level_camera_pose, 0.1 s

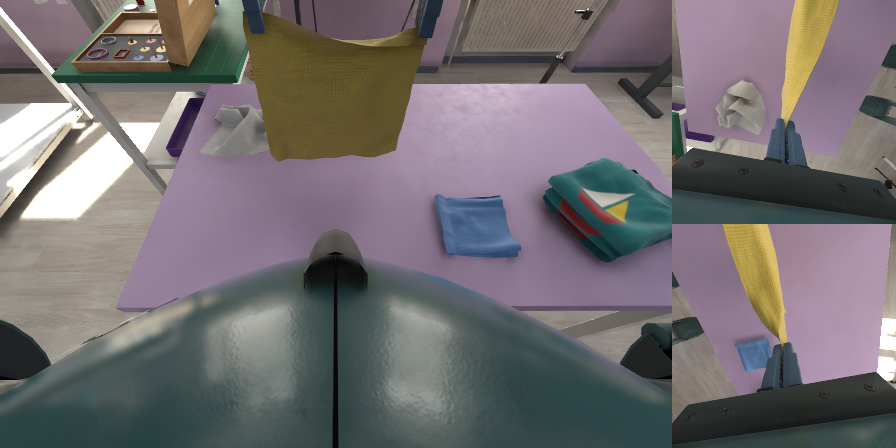R 134 186 469, 0 100 1, 0 -1 100, 2. L -115 178 466, 1 100 -1, -1 -1 -100, 2. Base. Head 0 57. Camera 1310, 0 84 54, 100 0 0
R534546367500600501500499600002 L471545366501600499499499400002 B500500500 E500500

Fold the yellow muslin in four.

R534547367500600501500499600000 L471544367500600500499500400000
